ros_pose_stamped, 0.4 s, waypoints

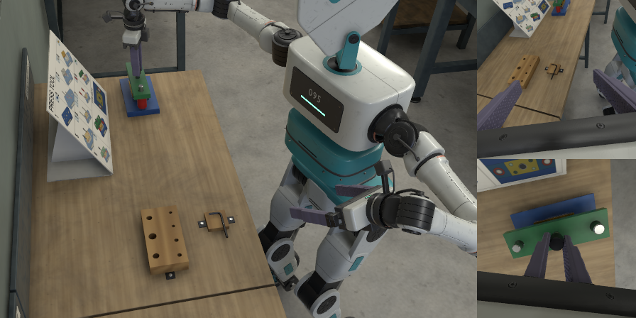R 353 -643 121, 0 0 -100, -65 -76 0, 23. L 362 277 320, 9 -82 -57, -100 -5 -7, 128. Base. Camera 1033 856 1220, -45 -59 -68, -83 56 6
right_pose: {position: {x: 0.3531, y: -0.6434, z: 0.1205}, orientation: {x: 0.938, y: -0.346, z: 0.000, w: 0.002}}
right_gripper: {position: 0.0228}
left_pose: {position: {x: 0.3615, y: 0.2775, z: 0.3204}, orientation: {x: 0.631, y: -0.622, z: 0.359, w: 0.294}}
left_gripper: {position: 0.1280}
base: {forward: 0.0000, left: 0.0000, turn_left: 0.000}

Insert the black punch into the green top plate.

right_pose: {position: {x: 0.3528, y: -0.6427, z: 0.1107}, orientation: {x: 0.938, y: -0.346, z: 0.000, w: 0.002}}
right_gripper: {position: 0.0004}
left_pose: {position: {x: 0.3614, y: 0.2776, z: 0.3204}, orientation: {x: 0.631, y: -0.622, z: 0.359, w: 0.294}}
base: {forward: -0.0002, left: -0.0001, turn_left: 0.000}
